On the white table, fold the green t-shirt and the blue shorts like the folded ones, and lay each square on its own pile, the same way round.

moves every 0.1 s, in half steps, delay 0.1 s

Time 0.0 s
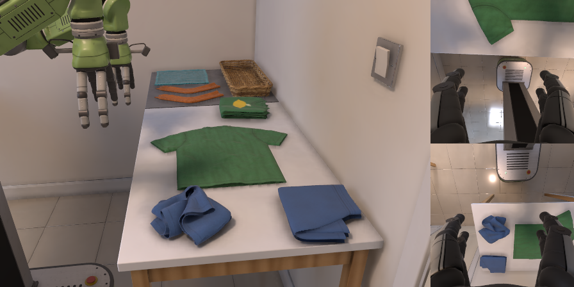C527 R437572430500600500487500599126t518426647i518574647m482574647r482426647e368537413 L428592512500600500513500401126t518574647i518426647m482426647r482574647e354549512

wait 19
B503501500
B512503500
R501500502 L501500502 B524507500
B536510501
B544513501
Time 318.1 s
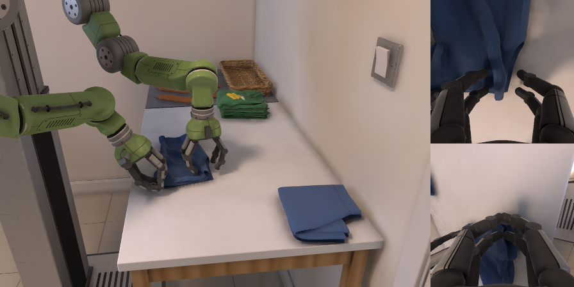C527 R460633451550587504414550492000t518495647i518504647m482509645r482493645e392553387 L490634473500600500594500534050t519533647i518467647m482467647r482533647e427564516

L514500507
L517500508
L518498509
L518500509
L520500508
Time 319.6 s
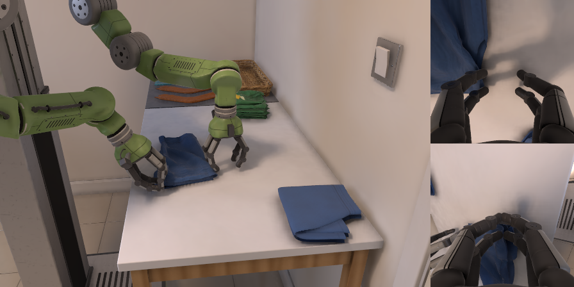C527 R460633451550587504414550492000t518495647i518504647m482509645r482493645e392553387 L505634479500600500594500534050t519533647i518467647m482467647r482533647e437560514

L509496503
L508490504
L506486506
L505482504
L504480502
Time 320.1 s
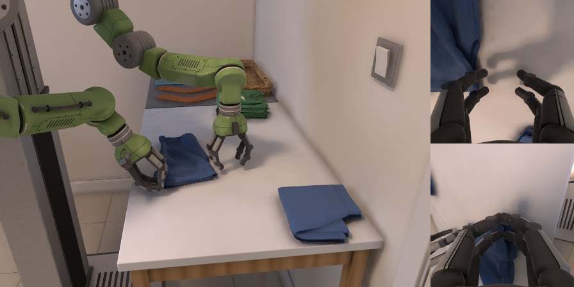C527 R460633451550587504414550492000t518495647i518504647m482509645r482493645e392553387 L508632480500600500594500534050t519533647i518467647m482467647r482533647e440559514

L502480503
L502480503
L502482503
L499486503
L499492503
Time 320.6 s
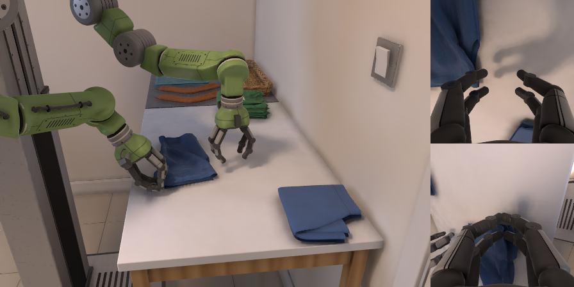C527 R460633451550587504414550492000t518495647i518504647m482509645r482493645e392553387 L509627480500600500594500534050t519533647i518467647m482467647r482533647e440558514

hold
hold
L498498501
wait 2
L497498502
hold
L497498502
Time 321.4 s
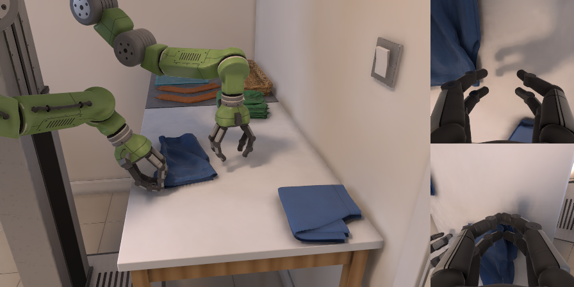C527 R460633451550587504414550492000t518495647i518504647m482509645r482493645e392553387 L509627481500600500594500534050t519533647i518467647m482467647r482533647e440558514

hold
hold
R496498501t500530480i500460469m500464476r500537474 L496488512
R494500499t500522486i500469478m500471483r500529482 L496478522
R494500499t500505495i500491493m500490496r500510495 L493474529
R493500500t500497499i500503499m500499501r500499501 L492472532
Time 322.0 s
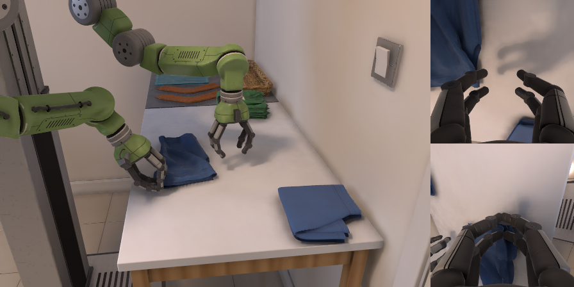C527 R459634451550587504414550492000t518495647i518504647m482509645r482493645e392552386 L509623483500600500594500534050t519533647i518467647m482467647r482533647e438558516

R493498500t500491500i500511500m500507502r500491501 L492470534
R494498499t500495501i500506501m500504502r500494501 L493468536501498502500
R494500499t500492501i500510501m500509501r500490501 L491468537
R493500500t500497500i500504500m500503500r500497500 L491468540
R493500500t500494500i500507500m500505500r500495500 L487472542
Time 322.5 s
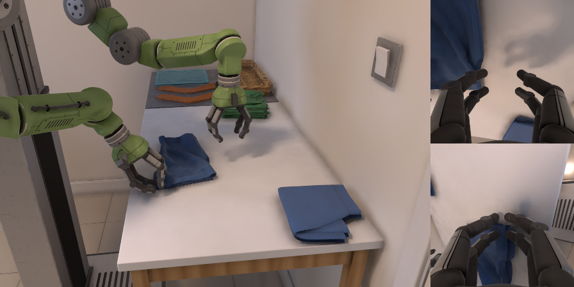C527 R458634450550587504414550492012t518486647i518514647m482515647r482485647e395552384 L507615493500600500594500535050t519533647i518467647m482467647r482533647e434558520

R494496499 L487474545
R494486499499500503500 L486480548
R494474502501500504500 L487484549
R496468501499502506500 L486488550
R497466502500502507500 L485490553
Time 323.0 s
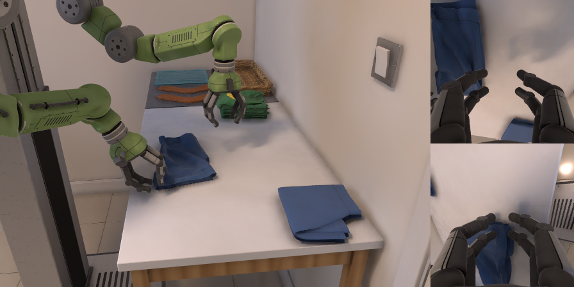C527 R457631450548588504413548492022t518481647i518519646m482519647r482481646e394550383 L504610504500600500594500535050t519533647i518467647m482467647r482533647e430557524

R497470499500502507500e470502516 L482492555
R498476501500504507500e474508519 L480490557e477492516
R499480506501510509500e483514526 L478490558e476490514
R501482512503516512500e492516532 L478490558
R504484517503518512500e503522537 L478492558
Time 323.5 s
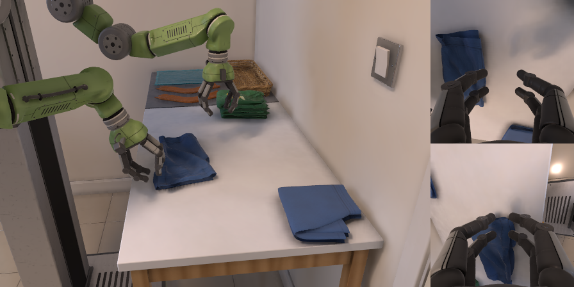C527 R456623451540591503409540498022t518481647i518519646m482519647r482481646e386552389 L499607521500600500594500535050t519533647i518467647m482467647r482533647e422556529

R504484521502518513500m500501500e513524534 L477492559
R506484527502518513500e522530536 L475494560
R506486534503520512500t500499500i500501500m500502500r500499500 L473494561
R507486539504520514500m500501500 L472494559
R507486543503520515500t500498500i500502500m500502500r500498500 L472494559
